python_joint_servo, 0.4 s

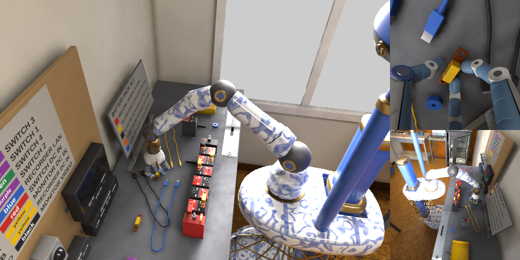R joints 25 57 29 82 -32 50 14, 600 -62 17, -1 0 -100, 100 0 -1, 27, tips 0 -27 147, 16 9 147, -17 10 147. Torso joints 556. Base. Camera 304 771 1075, 11 -73 -67, -99 -16 2
arm.servo_j([0.430, 0.989, 0.506, 1.432, -0.564, 0.873, 0.249])
arm.gripper.move(0.027)
arm.move_thumb(0.000, -0.027, 0.147)
arm.move_index(0.016, 0.009, 0.147)
arm.move_middle(-0.017, 0.010, 0.147)
torso.move(0.556)
base.move(0.000, 0.000, 0.000)

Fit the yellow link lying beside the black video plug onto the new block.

arm.servo_j([0.430, 0.989, 0.506, 1.433, -0.564, 0.871, 0.250])
arm.gripper.move(0.010)
arm.move_thumb(0.000, -0.017, 0.147)
arm.move_index(0.008, 0.005, 0.147)
arm.move_middle(-0.009, 0.005, 0.147)
